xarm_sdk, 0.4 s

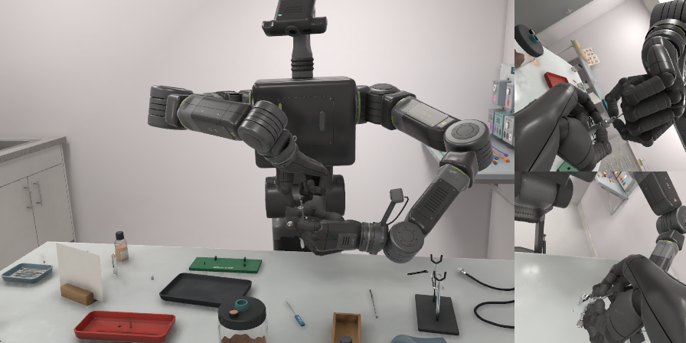R 443 -29 191, -8 4 -100, -69 72 8, 0, tips 18 35 106, 19 54 108, 7 44 69, -9 40 61, -21 39 55. L 437 -40 176, -65 -73 21, -75 67 2, 0, tips 18 -36 106, 19 -55 108, 7 -45 62, -11 -43 55, -23 -42 51. Base. Camera 1377 -72 502, -97 -5 -24, -4 100 -4
right.set_servo_cartesian([443.1, -29.0, 191.5, 175.5, -1.7, -136.2])
right.set_gripper_position(0)
right.move_thumb(17.6, 35.1, 105.9)
right.move_index(19.0, 53.8, 107.7)
right.move_middle(6.5, 43.6, 68.5)
right.move_ring(-9.4, 40.0, 60.6)
right.move_little(-21.2, 39.1, 55.0)
left.set_servo_cartesian([436.8, -40.2, 176.2, 6.0, -77.6, 42.4])
left.set_gripper_position(0)
left.move_thumb(18.4, -35.8, 105.9)
left.move_index(18.9, -55.3, 107.7)
left.move_middle(6.6, -45.4, 62.4)
left.move_ring(-10.6, -43.3, 55.3)
left.move_little(-22.5, -42.4, 50.9)
base.move(0.0, 0.0, 0.0)

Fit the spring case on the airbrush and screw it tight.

right.set_servo_cartesian([445.5, -29.9, 191.6, 176.3, -2.0, -169.4])
right.move_thumb(18.1, 39.5, 103.9)
right.move_index(20.1, 48.8, 104.7)
right.move_middle(6.5, 43.6, 64.6)
right.move_ring(-9.9, 40.5, 57.9)
right.move_little(-20.7, 40.8, 51.9)
left.set_servo_cartesian([436.6, -40.0, 176.6, 5.9, -77.6, 42.5])
left.move_thumb(20.0, -54.9, 94.9)
left.move_index(23.9, -34.9, 89.8)
left.move_middle(6.6, -45.4, 61.9)
left.move_ring(-10.8, -43.5, 54.9)
left.move_little(-21.6, -42.1, 50.2)
